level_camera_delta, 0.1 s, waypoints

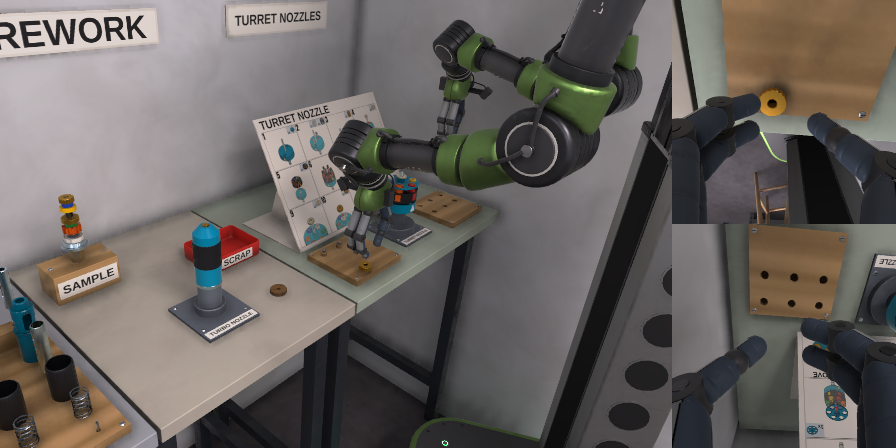R 312 398 1299, 0 100 0, -53 0 -85, 26, tips 0 -22 146, 12 21 147, -12 21 146. L 99 533 946, 0 100 1, 66 -1 75, 36, tips 0 27 145, 12 -26 146, -12 -26 146. Base. Camera 602, 3 46 89, 100 -6 0

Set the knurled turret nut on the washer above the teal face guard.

R500500500500500500501t500499500i500500501m500499500 L496507492499499501499t500500500i500500500m500500500 B500500500
